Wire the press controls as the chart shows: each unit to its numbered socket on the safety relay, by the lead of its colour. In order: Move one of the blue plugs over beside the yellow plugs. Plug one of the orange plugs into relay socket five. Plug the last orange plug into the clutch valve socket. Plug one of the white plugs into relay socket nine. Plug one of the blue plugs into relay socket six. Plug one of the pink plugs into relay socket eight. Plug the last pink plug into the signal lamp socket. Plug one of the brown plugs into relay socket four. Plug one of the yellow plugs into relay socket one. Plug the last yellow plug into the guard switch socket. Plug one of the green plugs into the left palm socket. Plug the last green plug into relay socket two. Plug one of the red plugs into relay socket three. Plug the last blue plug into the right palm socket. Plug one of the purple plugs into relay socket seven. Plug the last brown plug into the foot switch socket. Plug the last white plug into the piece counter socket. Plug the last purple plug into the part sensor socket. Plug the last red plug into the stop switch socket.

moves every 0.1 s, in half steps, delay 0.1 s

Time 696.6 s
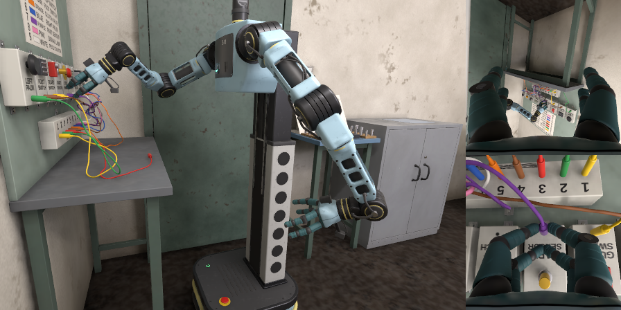C513 R360501498424561476530500405008t518488629i519512629m481505626r481495626e422493580 L552591443416539538463513408112t519566631i519434631m481434631r481566631e556506427

hold
R497498502
R493498500499500498500
R489498498
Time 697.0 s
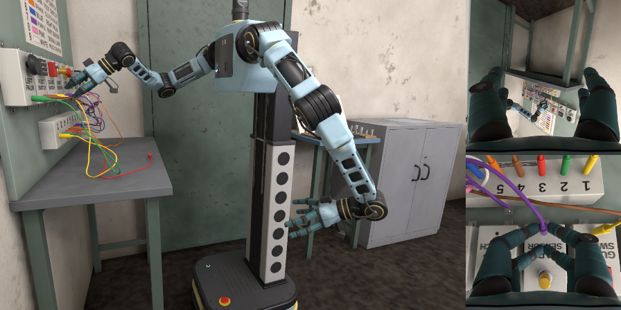C513 R360501498424560477530500405008t518488629i519512629m481505626r481495626e422493580 L552591443416539538463513408112t519566631i519434631m481434631r481566631e556506427

R489498498498500501500
R493498500497500510500
R500498503494500516500
R502498503493500517500
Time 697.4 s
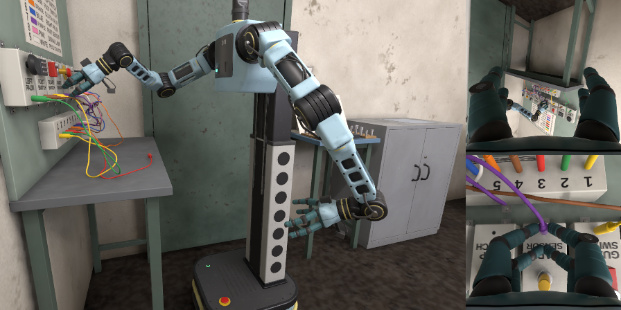C513 R358501497422558476530500404008t518488629i519512629m481505626r481495626e421493579 L552591443416539538463513408112t519566631i519434631m481434631r481566631e556506427

R502500503493500515500
hold
R498498501
R493498500
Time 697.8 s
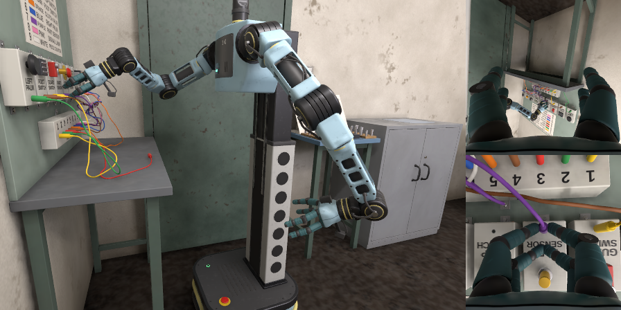C513 R358501497418551474530499404008t518488629i519512629m481505626r481495626e423495582 L552591443416539538463513408112t519566631i519434631m481434631r481566631e556506427

R488498496t501521490i499467478
R483498497
R480498497500500503500
R480500497499500508500
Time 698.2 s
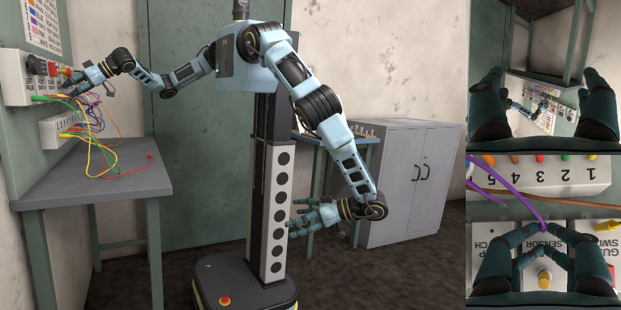C513 R357501496418552474530499405008t520488629i519512629m481505626r481495626e422495581 L553591443416539538463512408112t519566631i519434631m481434631r481566631e556506427

R480500497495500513500
R482502498493500517500
R487502499492500520500
R490502500494500519500
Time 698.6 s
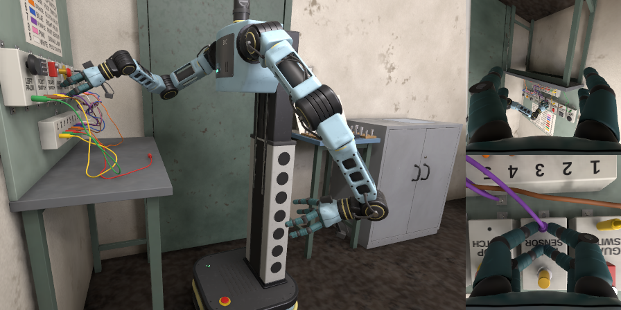C513 R356500496415545473530499405008t520487629i519511628m481505626r481495626e423495581 L553591443416539538463512408112t519566631i519434631m481434631r481566631e556506427

R490502500493500517500
R489502498495500513500
hold
hold
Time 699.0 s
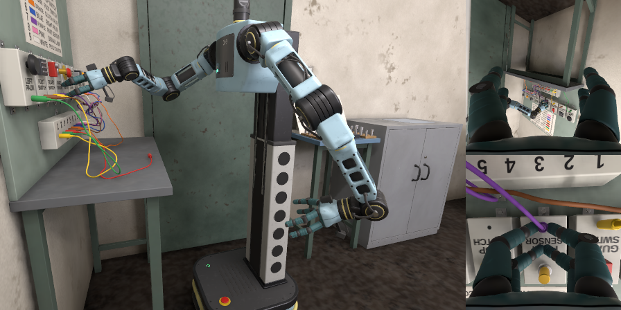C513 R357500496411537472530499405008t520487629i519511628m481505626r481495626e424497583 L553591443416539538463512408112t519566631i519434631m481434631r481566631e556506427

hold
R497500502
R505500504
R506500505
hold
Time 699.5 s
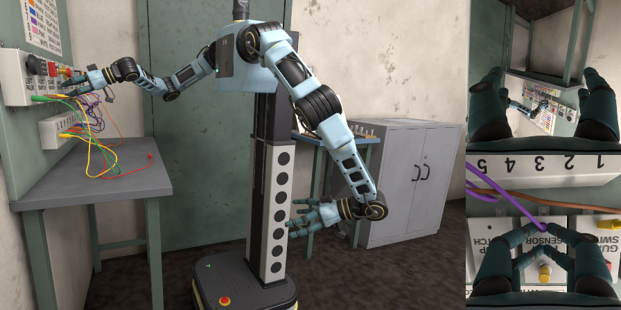C513 R357500496411536472530499405008t520487629i519511628m481505626r481495626e425498584 L553591443416539538463513408112t519566631i519434631m481434631r481566631e556506427

hold
Rt498522489i501468479
hold
Rt499517492i501475486m500481489r500519489
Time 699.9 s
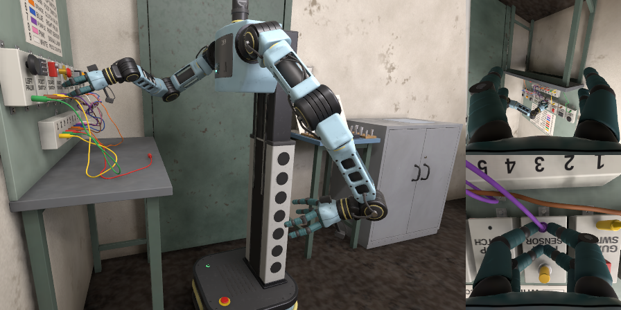C513 R357501497411536472530499405008t520487629i519512629m481505626r481495626e425498584 L552591443416539538463513408112t519566631i519434631m481434631r481566631e556506427

R502496503500500500500t500506498i500491496m500493497r500507497
R501496502t501499500i500501500m500501500r500499500
Rt501497500i500503500m500503500r500497500
Rt501496500i500503500m500503500r500497500
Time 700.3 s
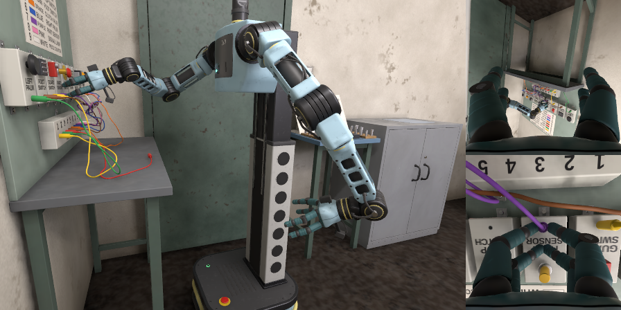C513 R357500497411536472530499405011t519487630i519513629m481506627r481494627e425498584 L552591443416539538463513408112t519566631i519434631m481434631r481566631e556506427

hold
hold
Rt499498501i500502501m500506502r500493502
Rt499497501i500504501m500509503r500491503
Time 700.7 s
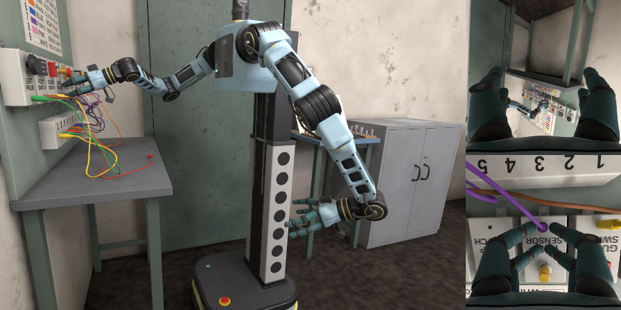C513 R357500496411536472530499405017t520483630i519516629m481509627r481491627e425498584 L552591443416539538463513408112t519566631i519434631m481434631r481566631e556506427

Rm500510503r500490503
Ri500504501m500508503r500492503
hold
R503498505i500502501
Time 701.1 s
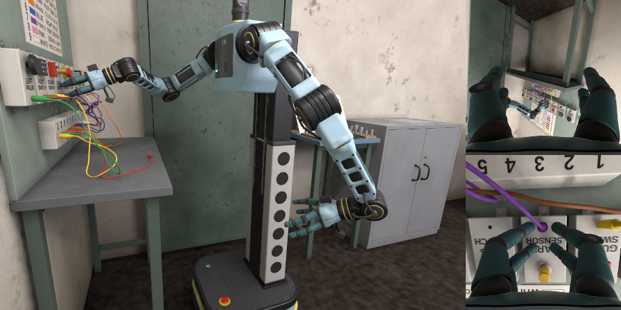C513 R357500496411536472530499405024t519480630i519520630m481519630r481481630e425498584 L552591443416539538463513408112t519566631i519434631m481434631r481566631e556506427

R516494508502496496500t500499501
R526488513504492492500
R539478517506492484500r500499500
R547470521508494477500m500501500
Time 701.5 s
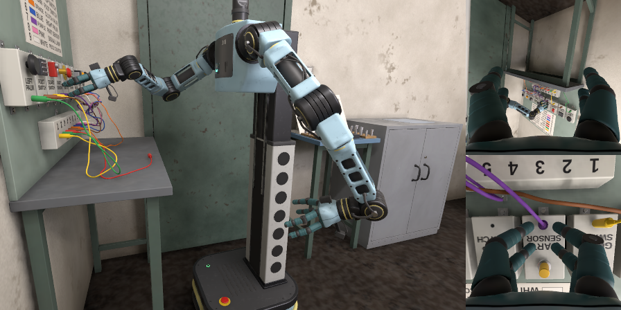C513 R360499498413539470533499405026t519479631i519521631m481520631r481480631e425497586 L552591443416539538463513408112t519566631i519434631m481434631r481566631e556506427

R561464528512498469500e485472506
R575460533515498465500
R585460538516500460500
R585462538514500461500
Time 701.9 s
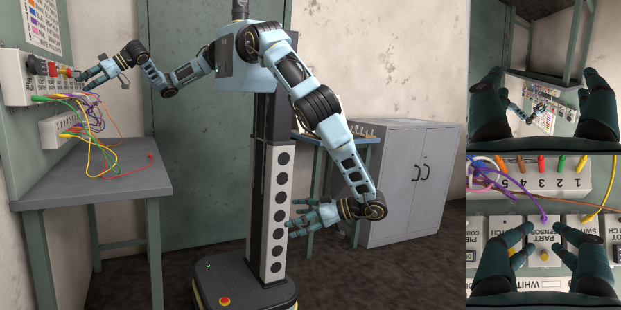C513 R371494502422556471535500406026t519479631i519521631m481521631r481479631e423493588 L552591443416539538463513408112t519566631i519434631m481434631r481566631e556506427

R561474528512500472500
R530486515507500485500
hold
R502498503
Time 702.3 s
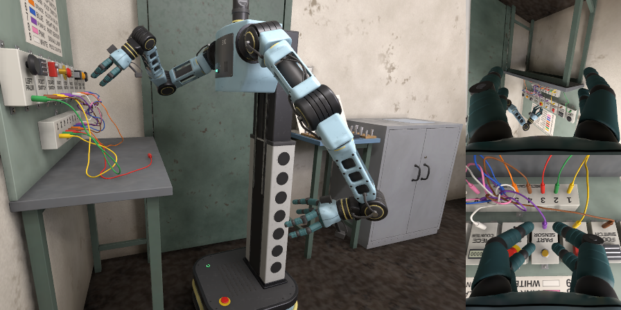C513 R381490506432569475535500406026t519479631i519521631m481521631r481479631e421491586 L552591443416539538463513408112t519566631i519434631m481434631r481566631e556506427

hold
R505504504500504497500
R517532510505526479500
R532564517507552458500e498506445
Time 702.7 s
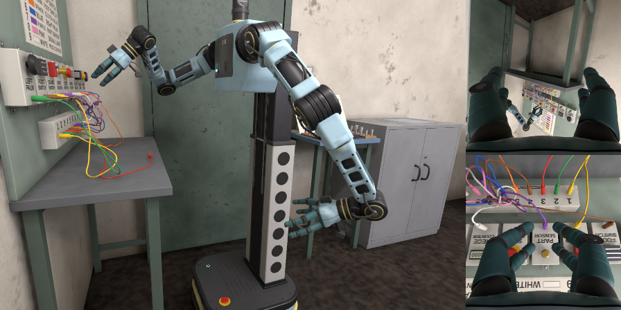C513 R381490507433570476533500406026t519479631i519521631m481521631r481479631e421490586 L552591443416539538463513408112t519566631i519434631m481434631r481566631e556506427

R544584520506570447500e487482458
R549592524504576446500e480458482
R549592531498578452500e481458501
R550590536494580460500e491480509
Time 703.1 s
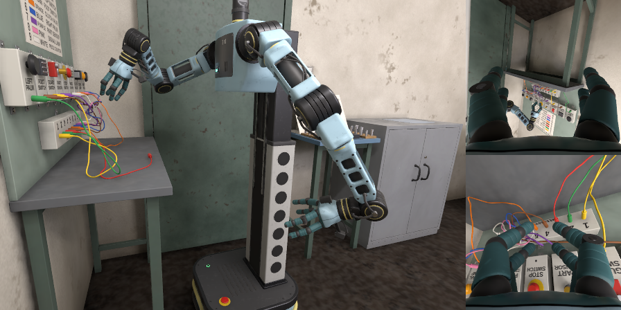C513 R389506510453588502492499400026t519479631i519521631m481521631r481479631e419488579 L552591443416539539463513408112t519566631i519434631m481434631r481566631e556506427

R555588537491580470500e502504513
R560586533491578480500e506512513
R571586531496578491500e505510511
R578586531502578499500e502504506
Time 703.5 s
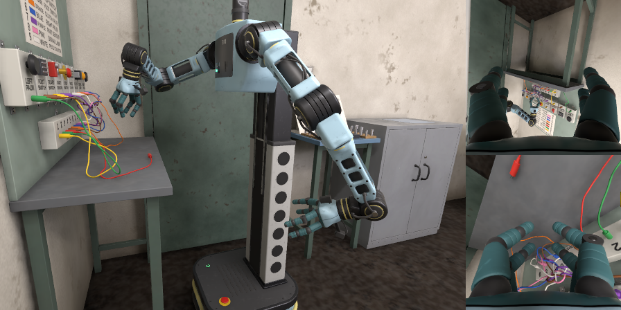C513 R401524517474595518441499419026t519479631i519521631m481521631r481479631e419487582 L552591443416539538463513408112t519566631i519434631m481434631r481566631e556506427

R582590530509578506500e500502490
R581596528515574511500e500504473
R567606522526558516500e500502448
R548608513532538517500e502502430
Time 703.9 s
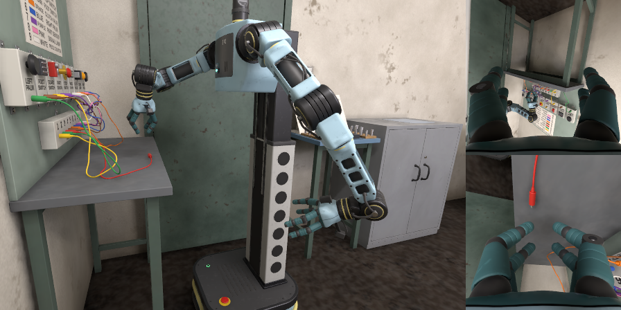C513 R414539521480592534414500449026t519479631i519521631m481521631r481479631e419488580 L552591443416539538463513408112t519566631i519434631m481434631r481566631e556506427

R525578507524520513500e501500443
hold
hold
hold
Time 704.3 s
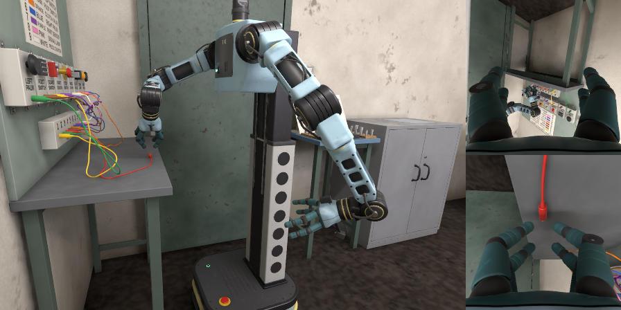C513 R418551523478585549408500460026t519479631i519521631m481521631r481479631e419488570 L552591443416539538463513408112t519566631i519434631m481434631r481566631e556506427

hold
R501512502511500505500e502498472
R501526502524500510500e505494445
R501534502534500513500e511494426
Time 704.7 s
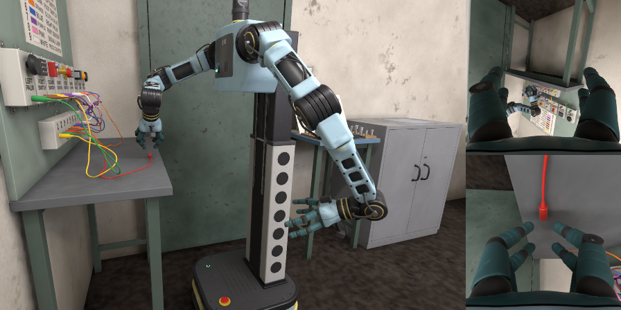C513 R418552523477583552408500460026t519479631i519521631m481521631r481479631e419488569 L552591443416539538463513408112t519566631i519434631m481434631r481566631e556506427

R501534502533500516500e517496424
R500530503526498513500e518500438
R501526504516498508500e514500458
R501522504508498504500e510500473
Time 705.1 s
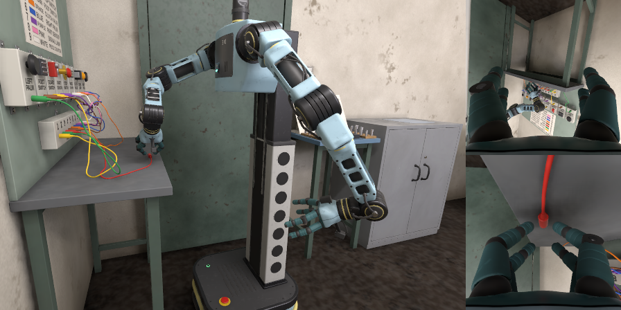C513 R418558523471569566408500460026t519479631i519521631m481521631r481479631e422487556 L552591443416539538463513408112t519566631i519434631m481434631r481566631e556506427

R501520502e507500483
R501514502500500500500e503498490
R501508502
hold
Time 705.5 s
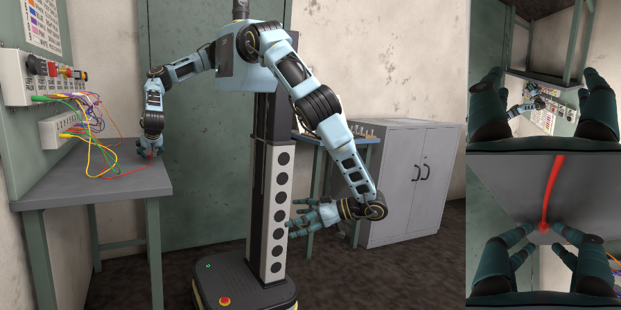C513 R418560523470567568409500459026t518479631i519521631m481521631r481479631e423487553 L553591443416539538463513408112t519566631i519434631m481434631r481566631e556506427

hold
R500502503t501506500i500494500m500495500r500506500
R500500503t501505498i500494498m500494498r500506498e498492497
Rt500515494i500478491m500478491r500522491e497486492
R498502501t500524488i500466481m500466481r500534481
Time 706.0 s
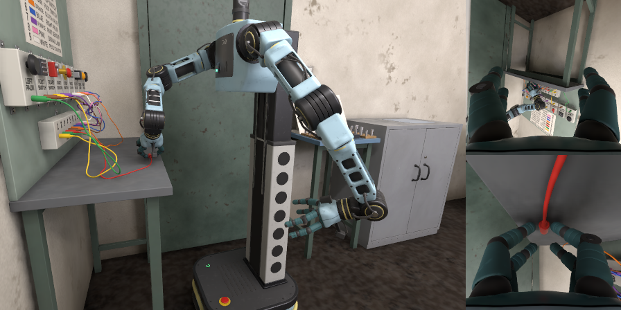C513 R418560523470567568409500459018t518483630i519517630m481517630r481483630e423487552 L553591443416539538463513408112t519566631i519434631m481434631r481566631e556506427

R498506501t500524488i500466479m500467479r500533479
R501512502t500517492i500475487m500482490r500518490
R502516503
R501518502t501519491i500472484m500479488r500521488
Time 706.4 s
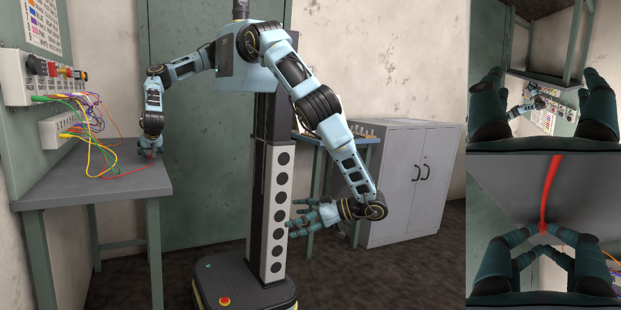C513 R418561523470567568409500460008t518487628i519511628m481505626r481495626e423485551 L553591443416539538463513408112t519566631i519434631m481434631r481566631e556506427

R501520502t501522489i500469480m500476484r500524484
hold
hold
R500518503
R500502503e495486493
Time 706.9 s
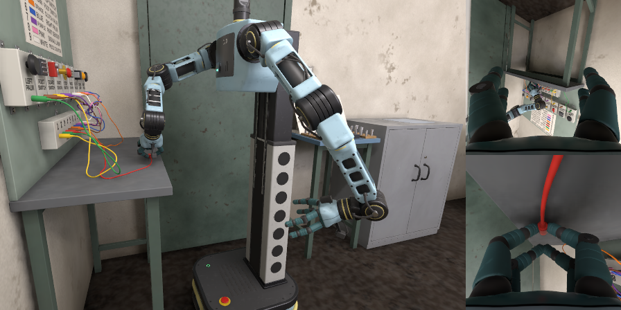C513 R418561523469567568408499460008t518488628i519512628m481505626r481495626e423486551 L553591443416539538463512408112t519566631i519434631m481434631r481566631e556506427

R498482504500498497500e488466494
R485450510502486499500e477446509
R473420517500470500500e468418520
R458400524500456500500e464394533
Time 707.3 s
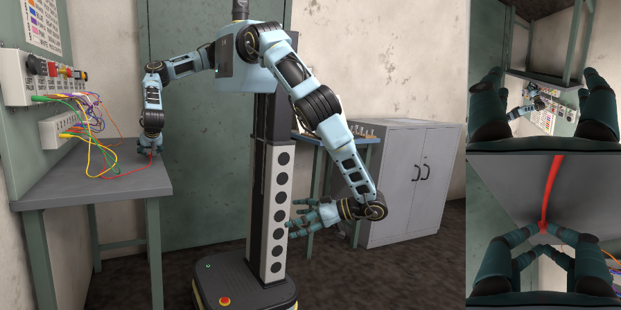C513 R417558523468567567410500457007t519488628i519511628m481505626r481495626e421481551 L552591443416539538464513408112t519566631i519434631m481434631r481566631e556506427

R452392529501446502500e468386545
R445392526503442500500e476392556
R445394519504440502500e485398562
R444396515504440502500e492404572
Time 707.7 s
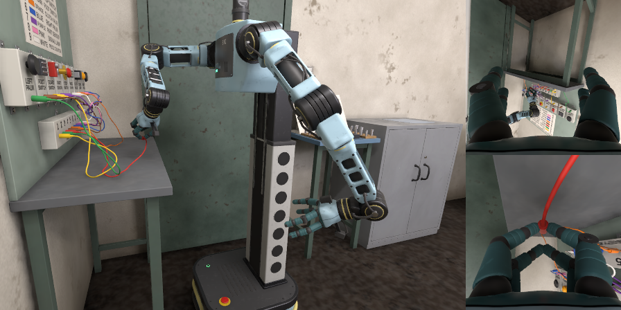C513 R408540527449568553427499432007t519488628i519511628m481505626r481495626e415462559 L553591443416539539463513408112t519566631i519434631m481434631r481566631e556506427

R446398511502438503500
R446398511502438503500
R445400512502440503500
R445404512502440503500t500519491i501471483m500479487r500521486
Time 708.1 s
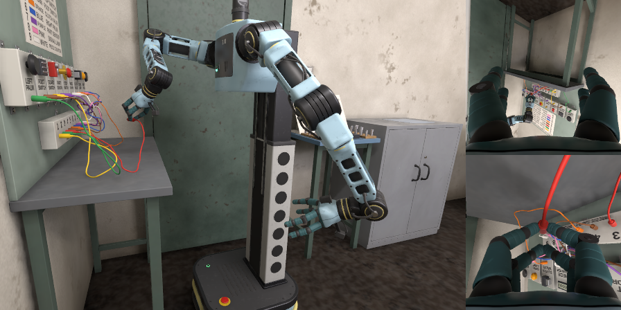C513 R398522528432566531458499409007t519488628i519512628m481505626r481495626e415445574 L552591443416539539463513408112t519566631i519434631m481434631r481566631e556506427

R443412509501440504500t500516492i501475486m500482489r500518489
R437426505501438504500t500512495i501480490m500488493r500513493e537492628
R430442501500438503500t500515493i501476487m500484490r500516490e537526628
R420460498500442503500t500517492i501472484m500481488r500520488e534544611
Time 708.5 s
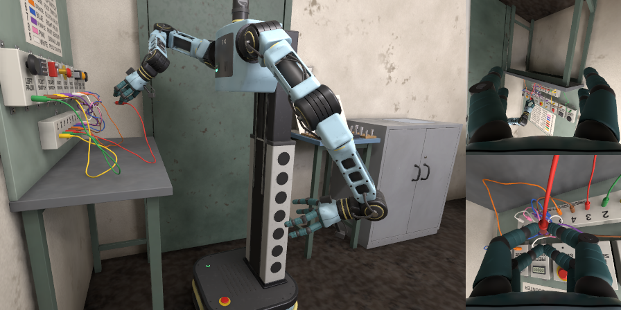C513 R387506529424565504495499400008t519488629i519512629m481505626r481495627e420436595 L552591443416539538463513408112t519566631i519434631m481434631r481566631e556506427

R413478495500448503500t500520490i501469481m500477485r500523485
R408496487500458503500t499521489i501468479m500476484r500524483
R405510479500470503500t499522488i501467479m500475483r500525483
R408516474498482501500i501468479
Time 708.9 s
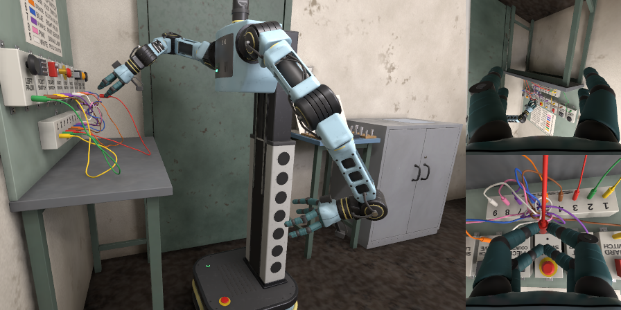C513 R372501527427565479527500404007t519488629i519511629m481505626r481495626e425442610 L552591443416539538463512408112t519566631i519434631m481434631r481566631e556506427

R418516474i501468479
R446510482i501468479
hold
hold
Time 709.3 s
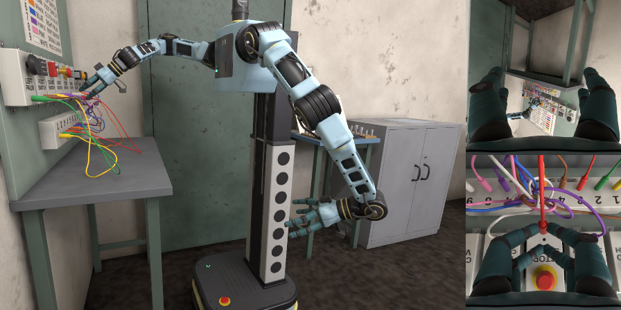C513 R357503522428564473535499406007t518488629i519511629m481505626r481495627e422444606 L552591443416539538463513408112t519566631i519434631m481434631r481566631e556506427

Rt501517492i501474485m500482489r500519489
Rt501511496i501482492m500490495r500511495
Rt501509497i501486494m500494497r500507497
Ri501486494m500493497
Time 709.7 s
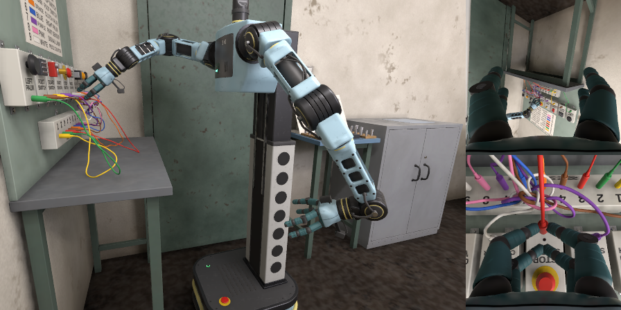C513 R356503522428564473535499406008t518488629i519512629m481505626r481495627e421444605 L552591443416539538463513408112t519566631i519434631m481434631r481566631e556506427

Ri501485494
R501500502i502485494
Ri502484493r500508496
Ri502484493
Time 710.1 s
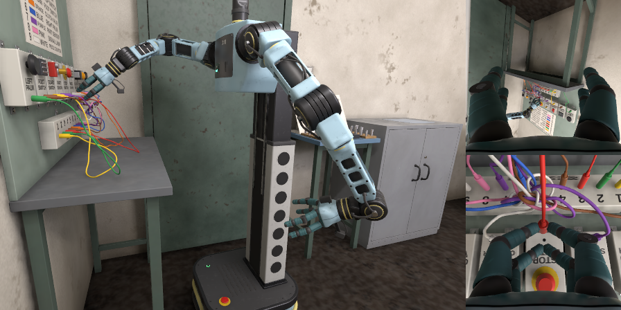C513 R356504522428564473534499406009t519488629i519512630m481506627r481494627e421444605 L552591443416539538463513408112t519566631i519434631m481434631r481566631e556506427

R503500500i502484492m500491496
Ri502484492
Ri502484492
R497492500500500503500t500510496i502484493
R487480495499498506500i502484493
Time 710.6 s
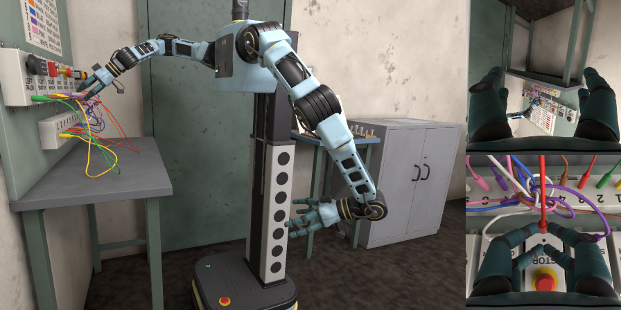C513 R356504522428564473534499406008t519487629i519512629m481506627r481494627e421444605 L552591443416539538463513408112t519566631i519434631m481434631r481566631e556506427

R479476491499498508500i502484493
R479484491i502484493
R484492494i502484493e495494486
Ri502484493
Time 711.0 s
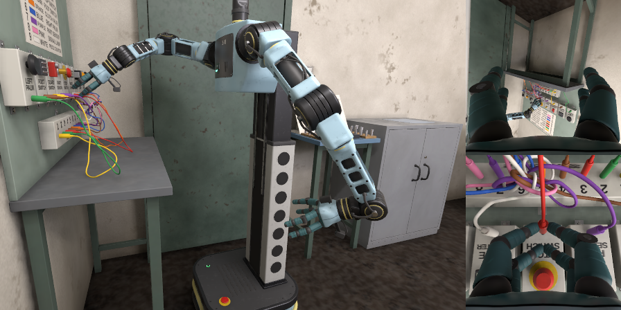C513 R353501520426561472535500406009t519488629i519512630m481506627r481494627e421444604 L552591443416539538463513408112t519566631i519434631m481434631r481566631e556506427

Ri502484492
Ri502484492
Ri503484492
Ri503484493
Ri503484493
Ri503484493
Ri503484492
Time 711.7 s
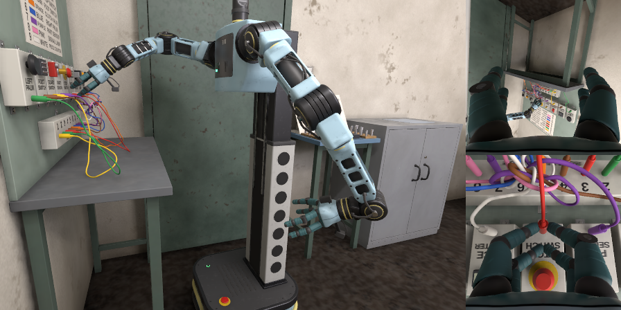C513 R352500520426561472535500406008t519488629i519512630m481506627r481494627e420443603 L552591443416539538463513408112t519566631i519434631m481434631r481566631e556506427

Ri503484492
Ri503484492
Ri503484492
Ri503484493
Ri503484493
R501498502i503484493
R497498500i503484492
R492498499i503484492
R489498498i503484492
R489498498498500501500i504484492
